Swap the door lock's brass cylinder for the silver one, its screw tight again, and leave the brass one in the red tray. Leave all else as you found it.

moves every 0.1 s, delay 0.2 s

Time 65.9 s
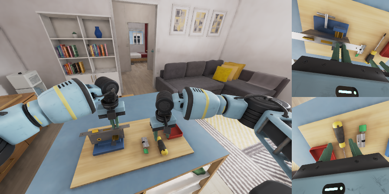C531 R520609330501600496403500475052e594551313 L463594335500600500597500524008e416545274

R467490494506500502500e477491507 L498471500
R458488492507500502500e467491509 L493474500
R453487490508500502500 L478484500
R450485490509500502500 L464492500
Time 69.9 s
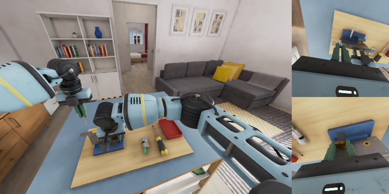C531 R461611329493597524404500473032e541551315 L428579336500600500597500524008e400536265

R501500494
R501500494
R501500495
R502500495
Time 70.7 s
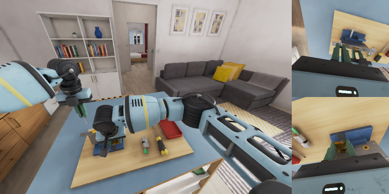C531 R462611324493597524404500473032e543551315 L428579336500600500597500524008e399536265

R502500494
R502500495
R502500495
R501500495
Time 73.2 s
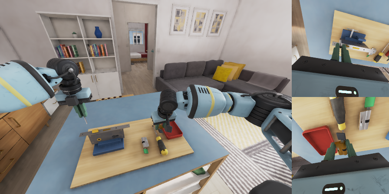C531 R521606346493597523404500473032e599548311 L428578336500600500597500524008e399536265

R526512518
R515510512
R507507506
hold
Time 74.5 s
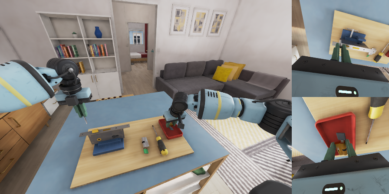C531 R537616358495597524404501473032e607552306 L428578336500600500597500524008e400536265

R500506500
R500502500500501500514
hold
hold
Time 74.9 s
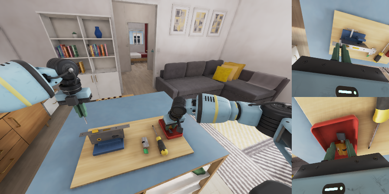C531 R537621358495597524404501473032e606555307 L428578336500600500597500524008e399536265

hold
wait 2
R501491497
R501479494e504488498
R499467490
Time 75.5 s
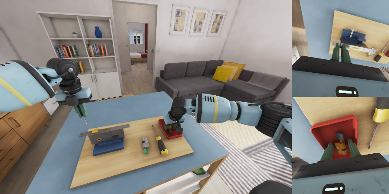C531 R537621358495597524403501474046e606555307 L428578336500600500597500524008e400536265

R494462485500500500506
R480473477
R466487472
R459497469e474496514
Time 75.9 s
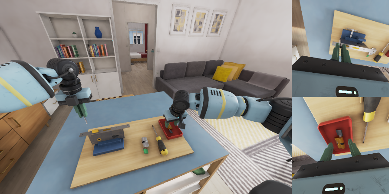C531 R536609353495597524403501474052e608550306 L428578336500600500597500524008e399536265

R458500469e472496514
R458501469500500501500e468498514
R459502470
R463507473
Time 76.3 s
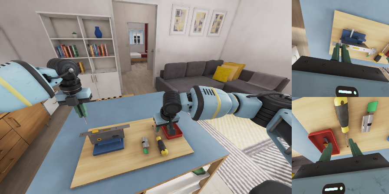C531 R522606342495597524403501474052e598547311 L428578336500600500597500524008e400536265

R469512477
R479515483
R487514489
R494509495499499501500
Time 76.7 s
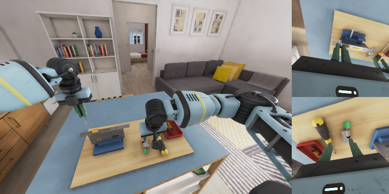C531 R506607329494597524403501474052e584549316 L428578336500600500597500524008e400536265

hold
R500500500
hold
hold
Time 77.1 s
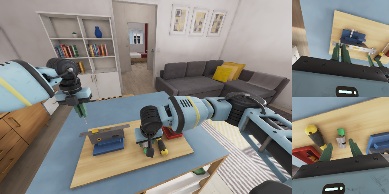C531 R501612325494597523404500474052e581551316 L428578336500600500597500524008e400536265

R499506501
R499513503e497503500
R499518504
R499518505501500500500
R499517504
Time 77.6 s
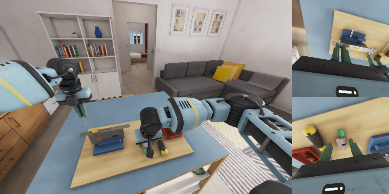C531 R500615326494597523404500474052e581553316 L428578336500600500597500524008e399536265

R499513503
R500508502
R500503500
hold
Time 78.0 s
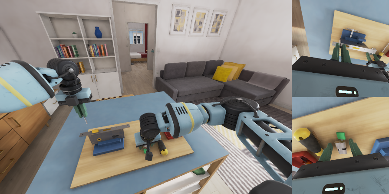C531 R500622328494597524404500474052e579556316 L428578336500600500597500524008e400536265

R500500500500500500460
R500500500500500500460
R500500500500500500460
R500500500500500500466
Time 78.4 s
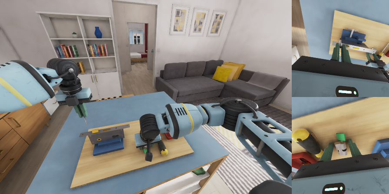C531 R500623328493597524404500474041e579557316 L428578336500600500597500524008e400536265

hold
hold
R500490500
R498480499
R487472496
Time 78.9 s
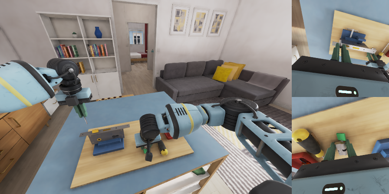C531 R500623327494597524404500474032e579557316 L428578336500600500597500524008e400536265

R475471492e475484504
R463480488e463488505
R455490485e453495503
R453496483e450499500
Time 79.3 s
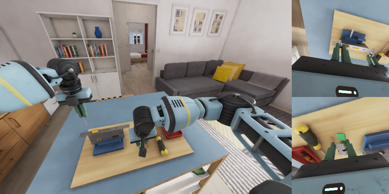C531 R494613326494597524404500474032e574552317 L428578336500600500597500524008e399536265

R454495485e454498497
R462498490
R470500497
R478502502
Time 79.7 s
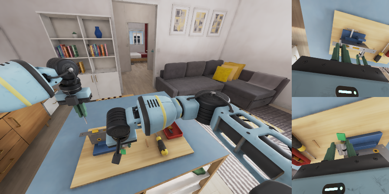C531 R473609318494597523404500474032e554550317 L428578336500600500597500524008e400536265

R484502504
R491501503
hold
hold
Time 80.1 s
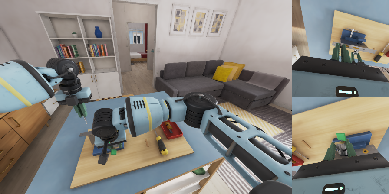C531 R464610319494597523404500474032e544551315 L428578336500600500597500524008e400536265

hold
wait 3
R500499501
R500500503
R499500505
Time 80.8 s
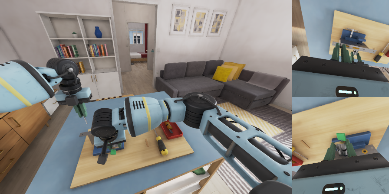C531 R463610319494597524404500474032e543551315 L428578336500600500597500524008e400536265

R499500505
R498499505
R498499505
R499500505
